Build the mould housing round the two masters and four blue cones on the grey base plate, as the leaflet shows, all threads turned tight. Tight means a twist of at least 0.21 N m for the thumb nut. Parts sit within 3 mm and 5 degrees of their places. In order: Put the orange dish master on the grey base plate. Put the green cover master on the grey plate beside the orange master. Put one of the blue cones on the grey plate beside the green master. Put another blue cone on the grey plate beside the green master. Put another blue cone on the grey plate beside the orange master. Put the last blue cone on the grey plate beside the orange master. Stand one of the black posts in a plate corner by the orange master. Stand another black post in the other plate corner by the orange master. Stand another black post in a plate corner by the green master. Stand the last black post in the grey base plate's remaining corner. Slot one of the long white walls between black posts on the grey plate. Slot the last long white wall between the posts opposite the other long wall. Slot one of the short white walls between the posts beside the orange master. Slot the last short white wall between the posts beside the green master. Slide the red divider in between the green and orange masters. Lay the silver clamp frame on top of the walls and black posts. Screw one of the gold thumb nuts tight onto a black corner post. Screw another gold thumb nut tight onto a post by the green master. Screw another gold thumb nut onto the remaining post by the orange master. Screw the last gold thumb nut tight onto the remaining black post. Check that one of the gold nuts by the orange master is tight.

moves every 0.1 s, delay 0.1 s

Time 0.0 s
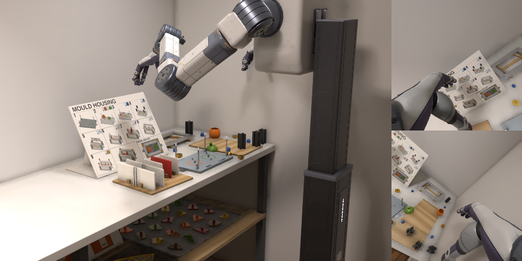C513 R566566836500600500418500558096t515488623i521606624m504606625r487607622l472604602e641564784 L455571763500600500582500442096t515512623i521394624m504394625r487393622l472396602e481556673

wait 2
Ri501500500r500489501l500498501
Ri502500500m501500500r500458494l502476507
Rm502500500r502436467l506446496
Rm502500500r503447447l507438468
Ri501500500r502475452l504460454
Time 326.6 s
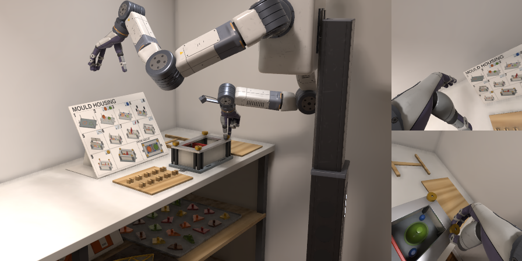C513 R532630783500600500527500596019t515530624i524562625m506565626r490542556l478542551e608585749 L422549717500600500592500460096t515512623i521394624m504394625r487393622l472396602e476541642

R501500499500509500500
R501500499500509499500e491502497
R501500499499508499500
R501500499499505500500
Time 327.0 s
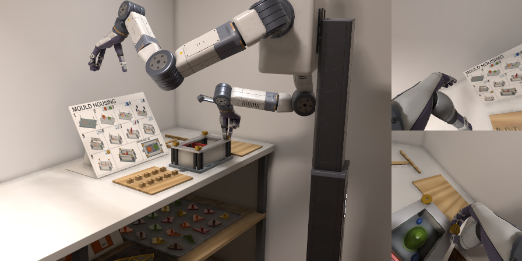C513 R532630783500600501540499592019t515530624i524562625m506565626r490542556l478542551e604586747 L422549717500600500592500460096t515512623i521394624m504394625r487393622l472396602e476541642

hold
hold
R502500499500505500500t503517495i498491497m499488495r500501500
R502500499500511500500t504528490i497486495m499483493
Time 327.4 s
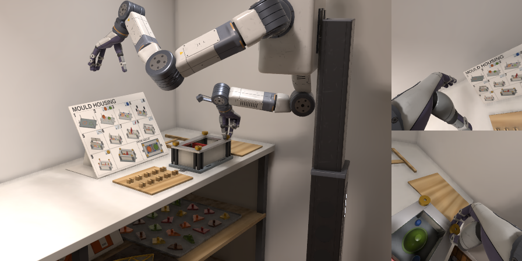C513 R532630783500600500543500590019t514530624i524562625m506565626r490542556l478542551e603586746 L422549717500600500592500460096t515512623i521394624m504394625r487393622l472396602e476541642

R502500499500514500500t505531487i497484494m499482492
R502500499500513499500t505532487i497483494m499481492
R502500499500508500500
hold
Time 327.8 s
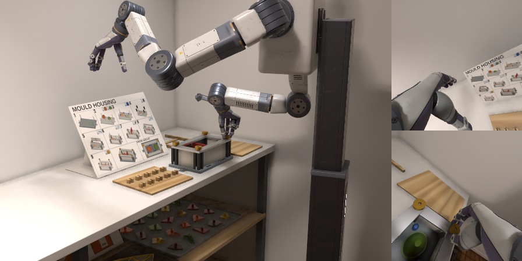C513 R532630783500600500559500581017t514530624i525561625m506564625r490543556l478542551e598587742 L422549717500600500592500460096t515512623i521394624m504394625r487393622l472396602e476541642

R502500499499501500500t506532486
hold
hold
R501499500t505525491i496487495m500487494
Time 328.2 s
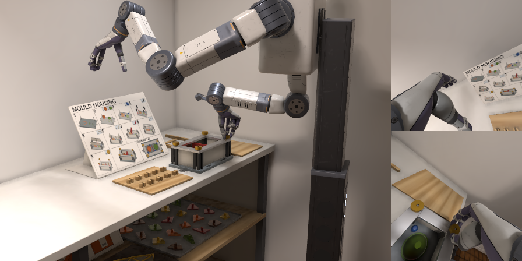C513 R532630783500600500560500580016t514531624i526561625m505563625r490543556l478542551e597587742 L422549717500600500592500460096t515512623i521394624m504394625r487393622l472396602e476541642

Rt502508498i498496499m500495499
R502499500t500499500i500501500m500501500
Rt500497500i500503500m500503500
Rt500496500i500505500m500505500
Rt501493499i500509499m500509499r500499502l500498504
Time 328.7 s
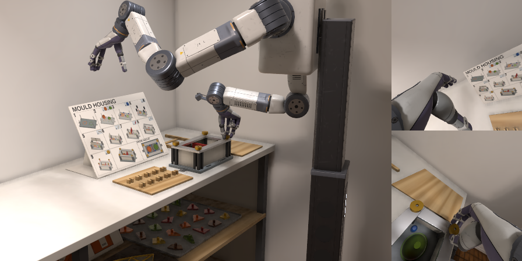C513 R532629783500600500561500580024t514527624i526565626m505566626r490543556l478542551e597587742 L422549717500600500592500460096t515512623i521394624m504394625r487393622l472396602e476541642

Rt501493500i499509500m501506500r500498506l500499503
Rt501496500i498505500r500499504l501498506
R499500500500498500500t500500501i498501500m501500500
R499500500500490500500r500500502l500500503
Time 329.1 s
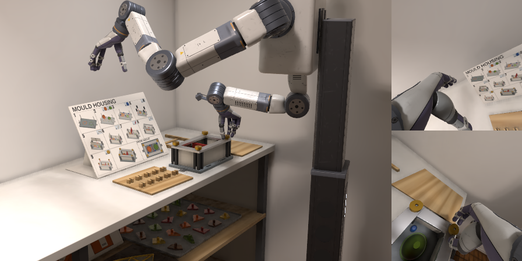C513 R532629783500600500560500580036t515521624i524573625m506572626r490541561l479539556e598587742 L422549717500600500592500460096t515512623i521394624m504394625r487393622l472396602e476541642

R500500500500481500500t500501500i500499500l500500502
R501500500500469500500l500500502e533494523
R500500500500460500500r500500502
R500500500500456501500
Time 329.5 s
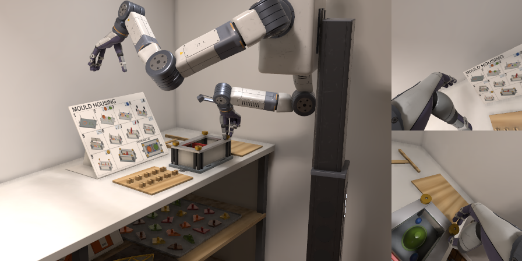C513 R532629783501600500523500597035t515522624i524572625m506572625r490541563l479539559e609585751 L422549717500600500592500460096t515512623i521394624m504394625r487393622l472396602e476541642

R500500500500454501500r500500502e544478543
R500500500500453500500
R500501500500453500500e535466554
R500501499499455501500r500499501
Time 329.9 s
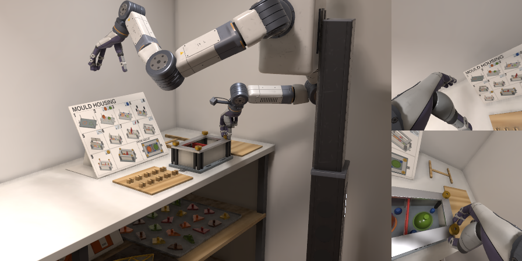C513 R532629783501600501458500591035t515522624i524572625m506572625r490541565l479539559e625574770 L422549717500600500592500460096t515512623i521394624m504394625r487393622l472396602e476541642

R500500500499458501500
R500499500499467501500
R499499500500476501500e504473534
R499500500500488500500
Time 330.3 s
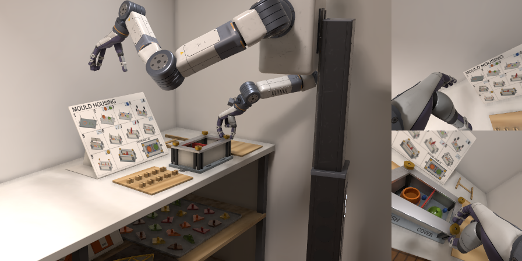C513 R532630783500600500420500561035t515522624i524572625m506572625r490540566l479539559e631561787 L422549717500600500592500460096t515512623i521394624m504394625r487393622l472396602e476541642

R499500501500496500500
R500500500
hold
hold
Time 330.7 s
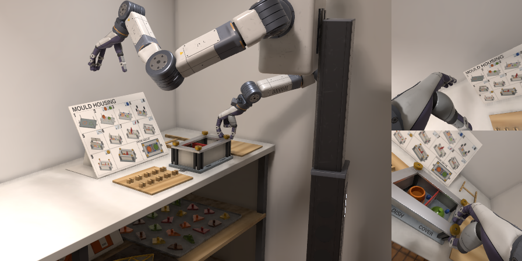C513 R532630783500600500418500558035t515522624i524572625m506572625r490540566l479539559e631559789 L422549717500600500592500460096t515512623i521394624m504394625r487393622l472396602e476541642

hold
Rt500505500i500495500m500495500
hold
Ri500495500m500495500
Rt500504500i500495500m500495500
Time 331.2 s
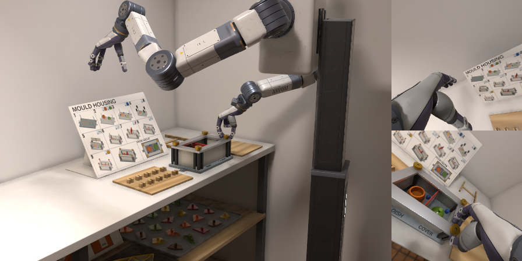C513 R532630783500600500418500558026t515527624i524567625m506567625r490540566l479539559e631559789 L422549717500600500592500460096t515512623i521394624m504394625r487393622l472396602e476541642

Rt500504500i500495500m500495500
Ri500495500m500500499
Rt500502500i499499500m500498499
Rt501508498i499497499m500495498r500500499l500500499
Rt501511497i499495498m500493498r500500497l501500497
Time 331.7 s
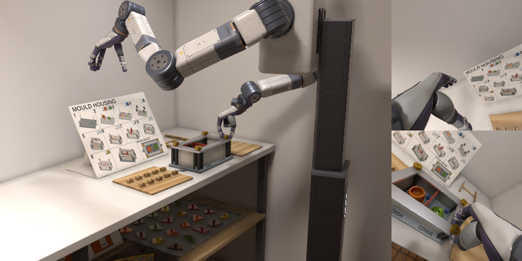C513 R532629783500600500418500558022t515528625i524564626m506566625r490540566l479539559e631559789 L422549717500600500592500460096t515512623i521394624m504394625r487393622l472396602e476541642

hold
R500500500500501500500i499494498m500492498r500500497
R500500500500508500500r500500497l500500498
R500500500500515500500l500500498
